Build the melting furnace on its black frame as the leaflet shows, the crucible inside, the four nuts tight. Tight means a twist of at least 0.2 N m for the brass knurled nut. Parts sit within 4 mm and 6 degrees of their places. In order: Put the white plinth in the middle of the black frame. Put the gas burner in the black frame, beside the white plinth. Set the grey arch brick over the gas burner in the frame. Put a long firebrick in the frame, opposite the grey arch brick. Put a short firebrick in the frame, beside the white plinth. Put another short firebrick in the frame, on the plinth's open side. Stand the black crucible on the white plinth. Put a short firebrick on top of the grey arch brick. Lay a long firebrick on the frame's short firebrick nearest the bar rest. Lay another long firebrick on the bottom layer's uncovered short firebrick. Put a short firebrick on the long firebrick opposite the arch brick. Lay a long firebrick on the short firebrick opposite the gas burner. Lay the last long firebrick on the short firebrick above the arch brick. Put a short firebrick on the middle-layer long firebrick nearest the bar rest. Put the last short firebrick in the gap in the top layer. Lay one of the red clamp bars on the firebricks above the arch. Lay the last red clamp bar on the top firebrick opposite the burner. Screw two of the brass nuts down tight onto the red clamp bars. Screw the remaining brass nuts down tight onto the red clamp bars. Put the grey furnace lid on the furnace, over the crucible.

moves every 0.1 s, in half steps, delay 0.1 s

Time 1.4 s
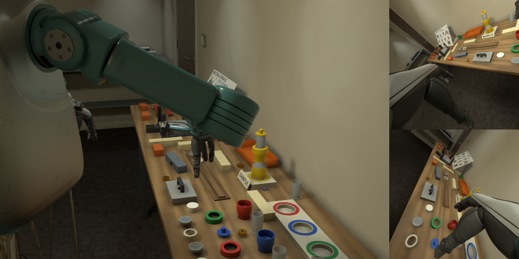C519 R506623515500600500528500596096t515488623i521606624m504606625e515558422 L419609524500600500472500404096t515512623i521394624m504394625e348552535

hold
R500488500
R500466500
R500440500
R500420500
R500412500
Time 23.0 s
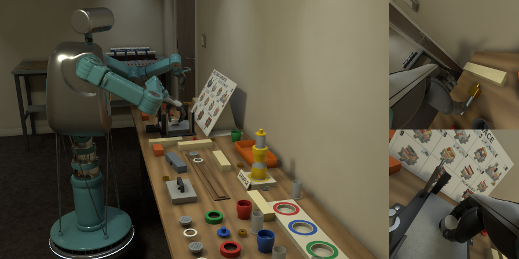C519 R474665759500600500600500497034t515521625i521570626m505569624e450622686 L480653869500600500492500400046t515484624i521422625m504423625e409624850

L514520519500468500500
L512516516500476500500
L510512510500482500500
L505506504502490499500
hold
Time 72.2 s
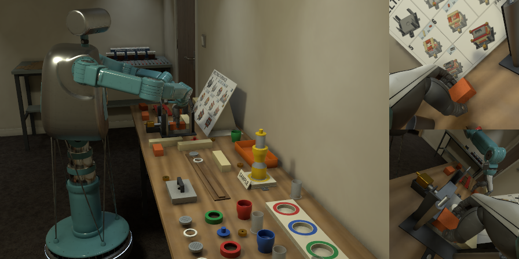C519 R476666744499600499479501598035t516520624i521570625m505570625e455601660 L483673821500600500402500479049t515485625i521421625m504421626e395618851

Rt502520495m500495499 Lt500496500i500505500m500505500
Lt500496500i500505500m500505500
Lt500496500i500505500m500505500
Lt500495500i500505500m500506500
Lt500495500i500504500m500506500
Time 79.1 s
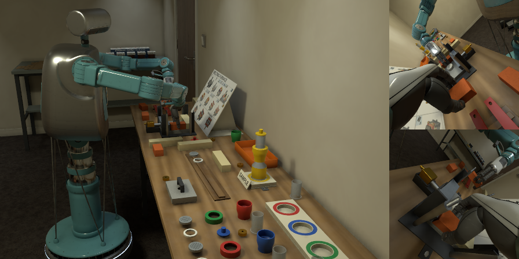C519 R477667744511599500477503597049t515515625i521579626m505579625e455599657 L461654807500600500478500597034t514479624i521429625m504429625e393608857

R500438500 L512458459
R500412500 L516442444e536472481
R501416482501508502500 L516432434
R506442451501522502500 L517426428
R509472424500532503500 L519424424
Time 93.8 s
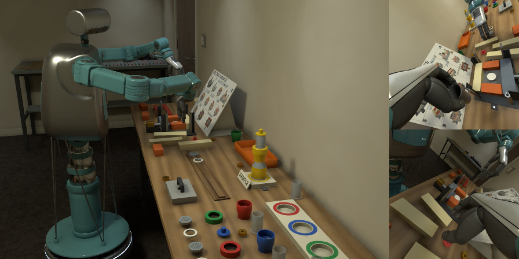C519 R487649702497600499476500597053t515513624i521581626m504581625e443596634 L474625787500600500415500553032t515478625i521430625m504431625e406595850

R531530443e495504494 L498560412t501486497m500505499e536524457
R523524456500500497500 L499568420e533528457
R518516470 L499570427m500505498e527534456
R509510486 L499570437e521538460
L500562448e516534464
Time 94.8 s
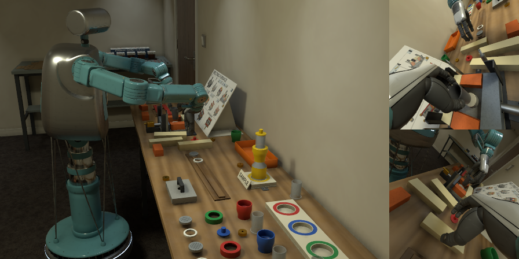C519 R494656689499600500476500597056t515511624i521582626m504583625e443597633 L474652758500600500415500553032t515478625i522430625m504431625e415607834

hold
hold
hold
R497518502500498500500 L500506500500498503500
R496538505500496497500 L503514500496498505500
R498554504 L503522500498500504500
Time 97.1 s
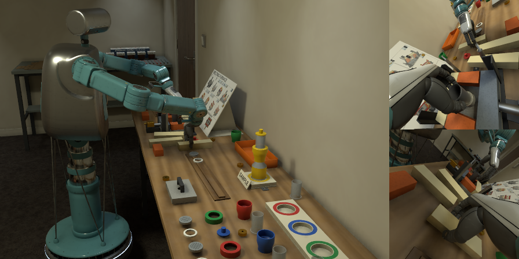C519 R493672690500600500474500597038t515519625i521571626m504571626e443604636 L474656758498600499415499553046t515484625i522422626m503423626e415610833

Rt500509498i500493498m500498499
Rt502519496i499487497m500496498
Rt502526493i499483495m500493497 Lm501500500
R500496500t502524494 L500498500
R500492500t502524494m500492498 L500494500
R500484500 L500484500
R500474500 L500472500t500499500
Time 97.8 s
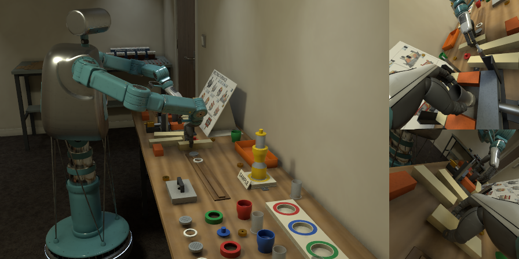C519 R493671690500600500474500597035t515520624i521570625m504570625e443604636 L474655758498600499415499553049t515485625i522421626m504421626e415609834

R500458500 L500452500
R500438500e498470487 L500428500
R500426500e498464487 L500416500
R500428500 L500418500
R500438500 L500428500
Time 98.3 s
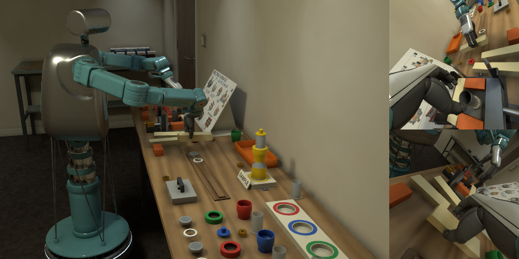C519 R493657690500600500474500597035t515520624i521569625m504570625e443597633 L474639758498600499415499553048t515485625i522421626m504421626e417600834

R500452500 L500444500e504464502
R500468500 L500466500
L501486502
hold
L500500500
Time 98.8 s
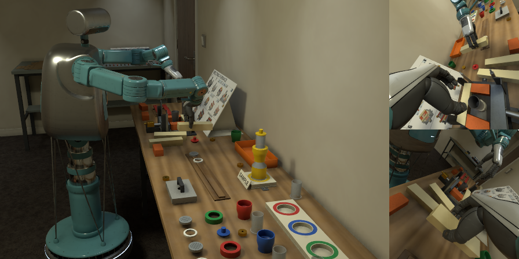C519 R493648690500600500474500597035t515520624i521569625m504570625e442595633 L474629758498600499415499553048t515485625i522421626m504421626e418595834

hold
B500500499
B499504492
B498511478
B497518463
B496525450
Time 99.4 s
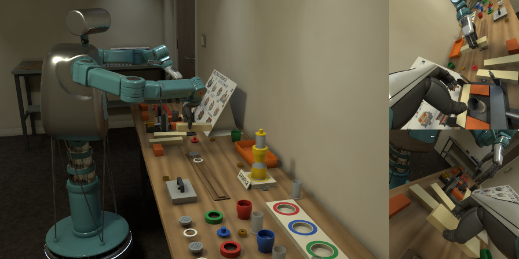C519 R490649686500600500478500598035t515520624i521569625m504570625e434595631 L474629755498600499418499557048t515485625i522421626m504421626e423595833

B495530440
B495532433
B495533431
B495533432
B496531438
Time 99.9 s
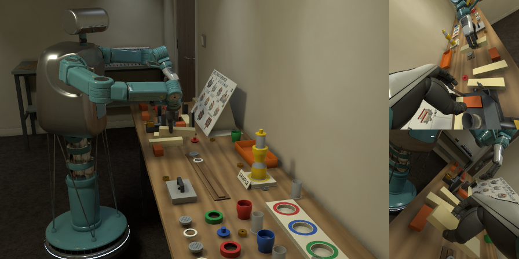C519 R469649671500600500503500600035t515520624i521569625m504570625e400595630 L469629741497600500434498575048t515485625i522421626m504421626e439595829

B496526446
B497520458
B498513472
B499506487
hold
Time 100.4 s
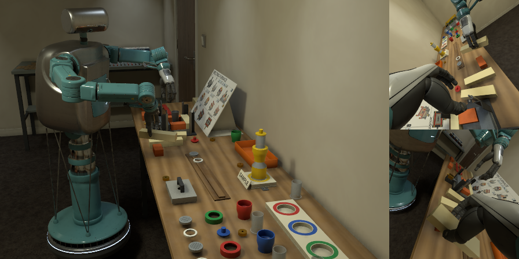C519 R453649663500600500519500598035t515520624i521569625m504570625e381595634 L465629733497600500447499585048t515485625i522421626m504421626e448595825

hold
hold
hold
R501490522500496500500 L508496521500492500500t500501500i499499500m500499500
R503482545500492500500 L516492543500484500500t500507500i499493500m500493500
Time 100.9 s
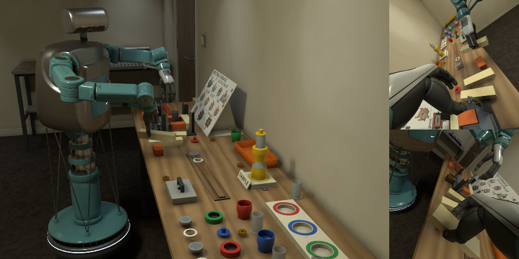C519 R453649663500600500519500598035t515520624i521569625m504570625e382595634 L465629733497600500447499585048t515485625i522421626m504421626e448595826

R506470570500490503500 L527488567500474500500t500513500i500488500m500488500
R506464587500486503500 L532486585500468500500t500517500i500484500m500484500
R506460597501484502500 L536484595500464500500t500518499i500486500m500483499
R507462601501484502500e546484526 L537484599502462499500i500491500
R506464604501484502500e551482532 L539482598502462499500i500494500e479484567
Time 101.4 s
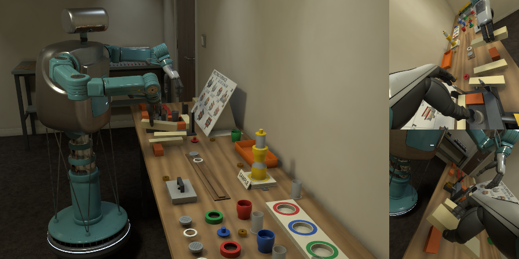C519 R454640684498600500507500600035t515520624i521569625m504570625e391592639 L473625753498600499426499567086t515504625i521403626m504403625e445594843

R507466606500482503500e555484539 L539482598502462499500t500502500m500498500e477482564
R506470607500482503500e558488547 L537482599500462500500
R506474607501482504500e558490552 L538484601500462500500
R509476607501482502500e558488559 L540482599502462499500
R507480606501482502500e557490565 L540482599502464499500
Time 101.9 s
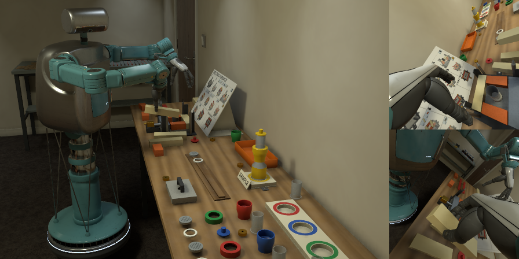C519 R455632712495600499491501600035t515520624i521569625m504570625e406589652 L483621780499600499407499538094t515508624i521399626m504399625e438590859

R506484600501484502500e549492564 L538482601500468500500
R506488590501486502500e543494563 L540484602501474502500
R506490570501490502500e533494553 L540482602503478500500
R504492549500492500500 L538482601502478499500
R502496526500496500500 L538482601502480499500
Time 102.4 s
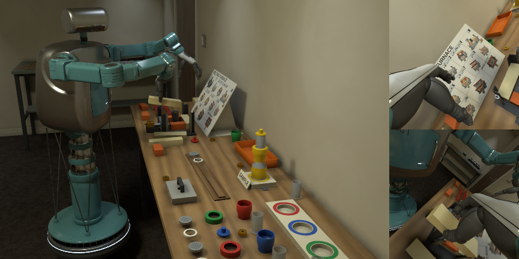C519 R457629735493600498478500598035t515520624i521569625m504570625e417587667 L494616807499600499401499513094t515508624i521399626m504399625e430588870

L538482601502480499500
L541484601502480499500
L541484601500480500500
L540484602500480500500
L537492599502478499500
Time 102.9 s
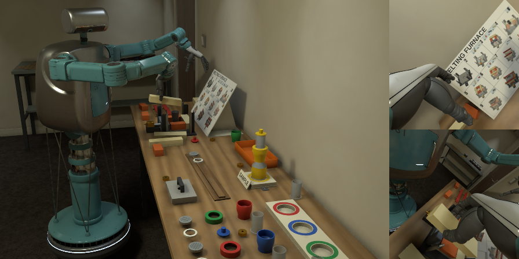C519 R457629737493600498477500597035t515520624i521569625m504570625e417587668 L504612834499600499400499494094t515508624i521399626m504399625e425587875

L531524581502474499500
L523562560502472499500e493510507
L513592532502472499500
L504604512502472499500
L499612498502474499500
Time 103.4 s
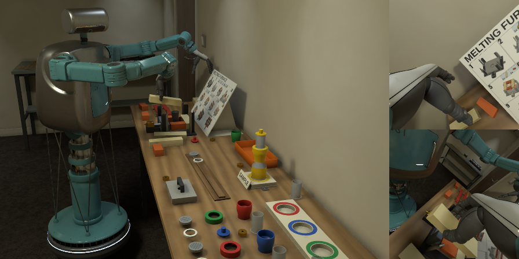C519 R457629737493600498477500597035t515520624i521569625m504570625e417587668 L510625850499600499404499471094t515508624i521399626m504399625e423591877

R500498500 L498610497502476499500
L499602498500476500500
L500590500500478500500
L500570500500484500500
L499550498500490500500
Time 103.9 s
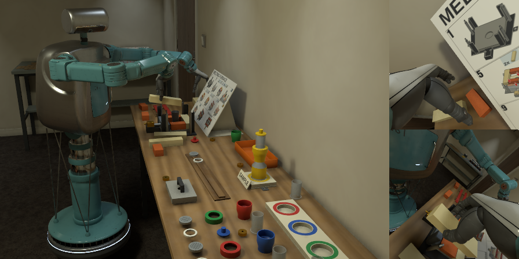C519 R457629737493600498477500597035t515520624i521569625m504570625e417587668 L510651850499600500413499451094t515508624i521399626m504399625e425600874

L500526500502494499500
L500510500
hold
hold
hold
L500516497498498501500e502500496
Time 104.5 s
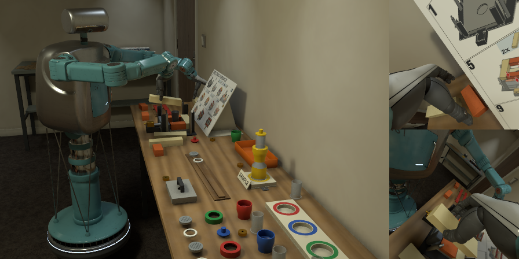C519 R457629737493600498477500597035t515520624i521569625m504570625e417587668 L510657850500600500415500448094t515508624i521399626m504399625e425602873

L500536493498496501500e504506492
L500552493499496498500
L499560496
L499556496500498500500
L499544498
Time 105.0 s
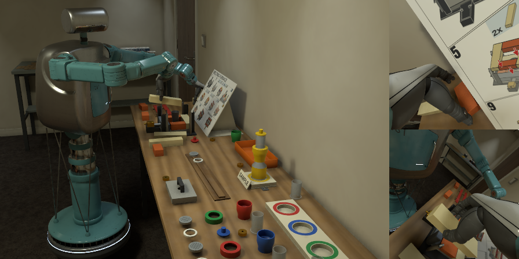C519 R457629737493600498477500597035t515520624i521569625m504570625e417587668 L510668848500600500416500446094t515508624i521399626m504399625e426606870

L499526498
L500510500
hold
hold
Lt500497500m500503500
Lt500495500i500502500m500506500
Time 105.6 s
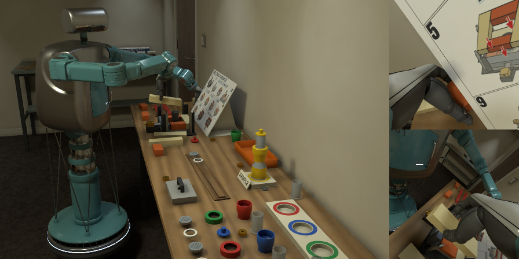C519 R457629737493600498477500597035t515520624i521569625m504570625e417587668 L510673848500600500416500445093t515507624i521399626m504399625e426607870

hold
Lt500496500i500503499m500505500
Ri500485497m500492497 Lt500495500i500503499m500505500
Li500503499m500505500
Lt500495500i500505500m500505500
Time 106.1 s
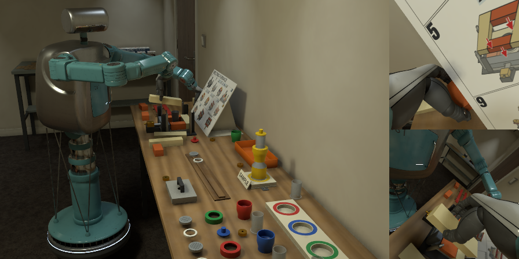C519 R457629737493600498477500597035t515520624i522569626m504570625e417587668 L510672848500600500416500445078t515499625i521404625m504407625e426607870

Lt500496500i500506500m500505500
Lt500501500i500507500m499500500
Lt500501500i500506500
Lt500494500i500503500m500502500
Lt501482500i500507501m500505500
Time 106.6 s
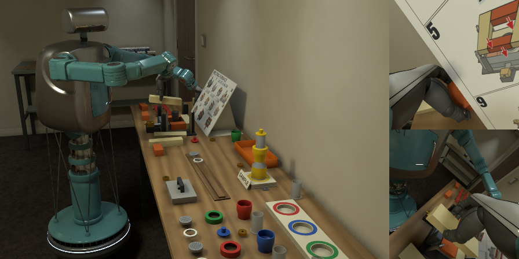C519 R457629737493600498477500597035t515520624i522569626m504570625e417587668 L510672848500600500416500445076t515500624i521410625m504409625e426607870

Lt501473499i500513500m501508499
Lt501473499i499516500m500509499
Li499518499m500511499
R502498496 L500494500i499517500
R506498491 L500488500t501474498
R514500482 L498474501m501510499
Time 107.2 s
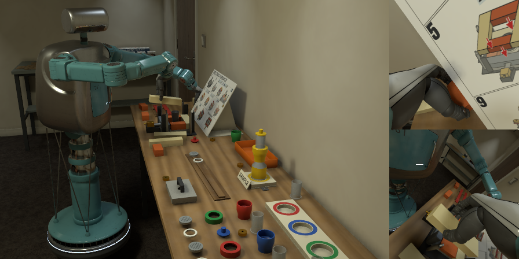C519 R457629737493600498477500597035t515520624i522569626m504570625e417587668 L510672848500600500416500445072t515497624i521410625m504410625e426607870

R522500472 L494462505
R534500455 L475446516
R545498440 L453434527
R547498436 L436428534500502500500
R543498439 L428428530500508500500
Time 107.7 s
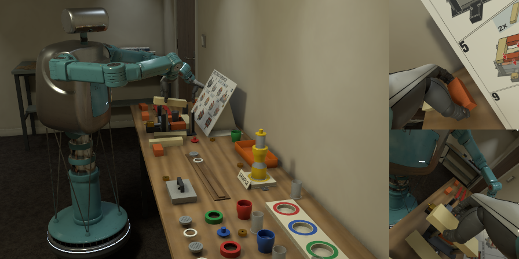C519 R466629726493600499477500597035t515520624i522569626m504570625e418587669 L503659852500600500416500445072t515497624i521410625m504409625e418600879

R536500451 L429432504498518501500
R527498466 L438440473500530503500
R516498481 L454450450501536502500
L467460437500538500500
L477468430498538501500
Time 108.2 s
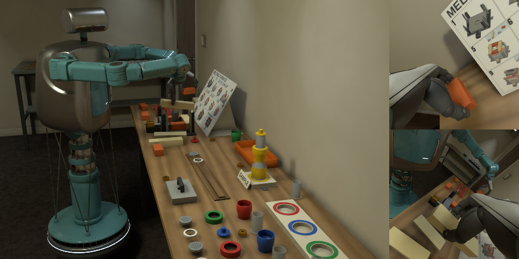C519 R473629716493600499477500597035t515520624i522569626m504570625e419587672 L488643847500600500406500465072t515497624i521410625m504409625e408593887

L482474427498538501500
L483476426500538500500e517496490
L485476425500538500500e519490492
L485476425498540501500e522496486
L484476427498538501500e522500486
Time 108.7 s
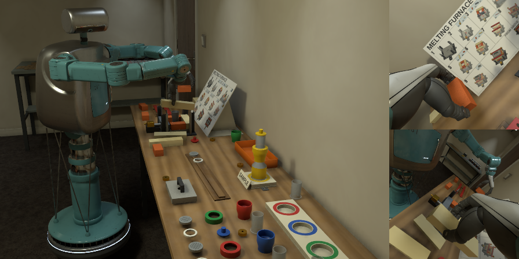C519 R473629716493600498477500597035t515520624i522569626m504570625e419587672 L483636828500600500400500500072t515497624i521410625m504409625e412592885

L484478427500538500500
L486476426500538500500
L486476426500538500500
L484474427500538500500
L483476426500538500500
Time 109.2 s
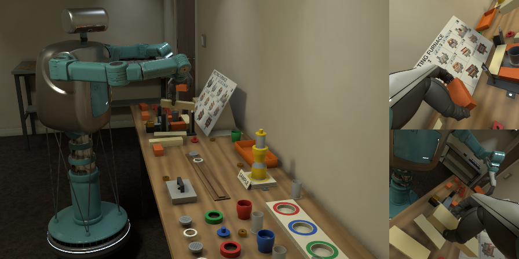C519 R473629716493600498477500597035t515520624i522569626m504570625e419587672 L479630809500600500406500534072t515497624i521410625m504409625e420593879

L486476426498538501500
L486476426498538501500
L484478423500538500500
L479484416500538500500e542494455
Rt503524494i499484495 L479490409500536500500
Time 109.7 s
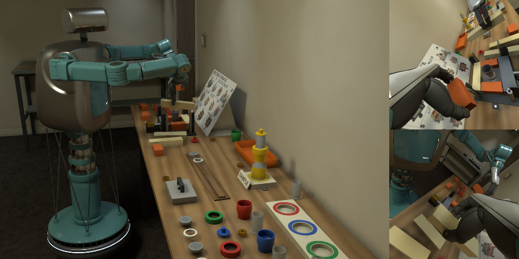C519 R473629716493600498477500597035t515520624i522569626m504570625e419587672 L475624789500600501424500565072t515497624i521410625m504409625e430592869

L475504404500532500500
L473520401498526501500
L469540406498514501500
L469556416499506498500
L468568432499512498500
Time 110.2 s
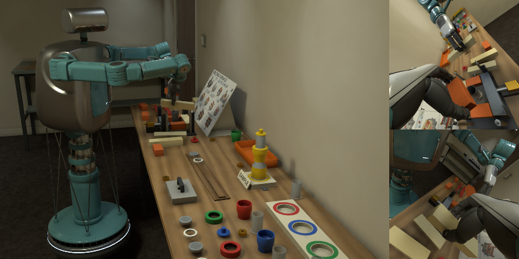C519 R473629716493600498477500597035t516520624i522569626m504570625e419587672 L468630764499600501440499580072t515497624i521410625m504409625e441597852

L469570451499524498500e507532473
L474558474500532500500
L481542491500536500500
L486530501498534501500
L489524505498530501500
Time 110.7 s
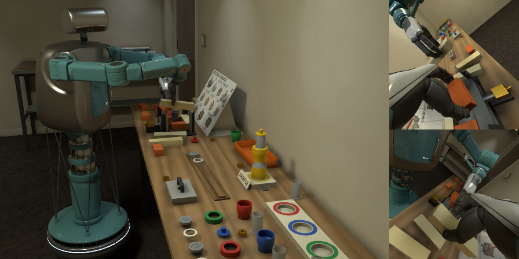C519 R473629716493600498477500597035t516520624i522569626m504570625e419587672 L461644755500600500461500592072t515497624i521410625m504409625e441603849

L492516506500524500500
L494512505500518500500
L497506502500510500500
hold
hold
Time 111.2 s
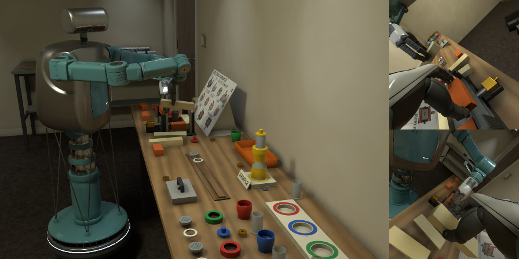C519 R473629716493600498477500597035t516520624i522569626m504570625e419587672 L460648756500600500477500597072t515497624i521410625m504409625e440604850

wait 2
L500500497498500504500
L501502494497502507500
L502514496499502506500
L500526500
L498534501i501517499m499510499
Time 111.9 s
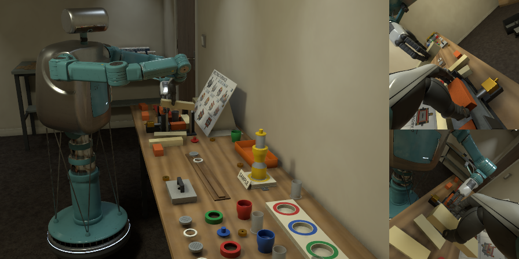C519 R473629716493600498477500597035t516520624i522569626m504570625e419587672 L460650755497600499478500598072t515497624i521410625m504409625e440606849

L500534500
L500530500
L500524500
L500512500
L500504500
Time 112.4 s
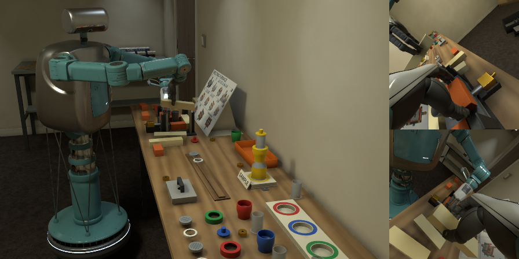C519 R473629716493600498477500597035t516520624i522569626m504570625e419587672 L460658755497600499478500598072t515497624i522410625m504410625e439609849

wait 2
Lt500486500i500508500m500505500
Lt500499500i500500501m500500501
Lt500501500i500499500m500499500
Lt500501500i500499500m500498500
Lt500502500i500498499m500498499
Lt500502500i500497500m500497500
Lt500506500i500493500m500494500
Lt500504500
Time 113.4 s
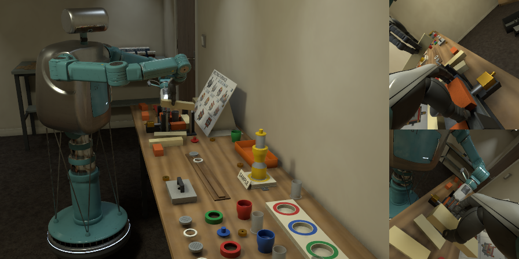C519 R473629716493600498477500597035t516520624i522569626m504570625e419587672 L460658755497600499478500598082t515502624i522405625m504405625e439610849

Li499497500m500497500
hold
L500488500
L500466500
L500438500e510466503
L500414500e511454502
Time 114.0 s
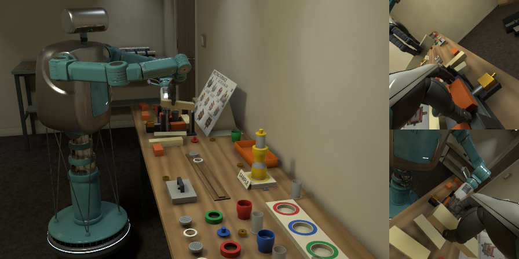C519 R473629716493600498477500597035t516520624i522569626m504570625e419587672 L460653755497600499478500598088t515505624i521402625m504402625e440606849

L507410517500494500500e505454514
L518424549500482500500e490460537
R497500512 L529450578501472502500e475470560
R494498536 L536472595500466500500
R490502564e507496517 L540488602500462500500
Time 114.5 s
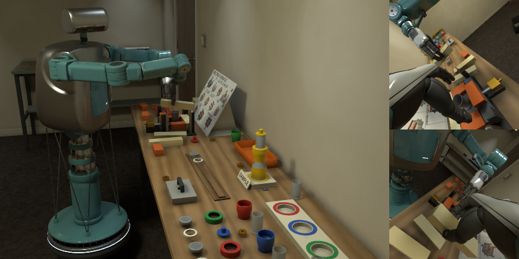C519 R473629718493600499477500597035t516520624i522569626m504570625e419587673 L464635767497600499464500593088t515505624i521402625m504402625e436597860

R487504588e510496527 L539498605500460500500
R484508603e514500537 L539500605502462499500
R481514610e514506544 L539500605502462499500
R482518612e515508551 L541500604503462500500
R482522612e515510558 L541500604503460500500
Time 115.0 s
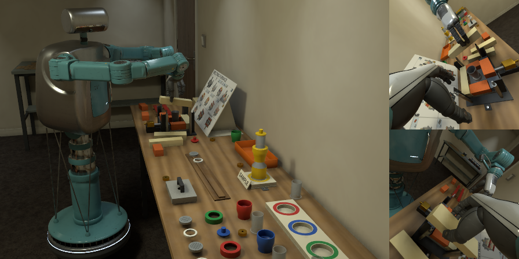C519 R469631743493600498477500597035t516520624i521569626m504570625e423588683 L475634794498600498434500575088t515505624i521402625m504402625e422594877

R483526606e512514561 L542502605502460499500
R483530596e509516560 L539500605502462499500
R486528579e504514554 L539500605502462499500
R491524559e503512542 L541500604502462499500
R494516536e502508526 L541500604502462499500
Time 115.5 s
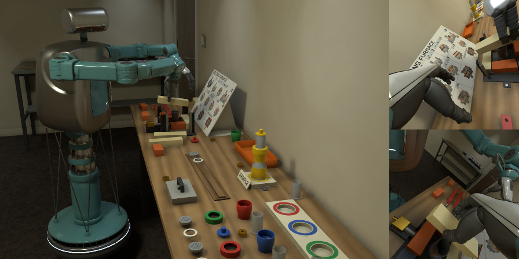C519 R464638767493600498477500597035t516520624i521569626m504570625e425591698 L485634822499600498412500547088t515505624i521402625m504402625e412591885

R497508517 L540500602502462499500
L538500603502460499500
L538500603503460500500
L541502604503462500500
L541508604502462499500
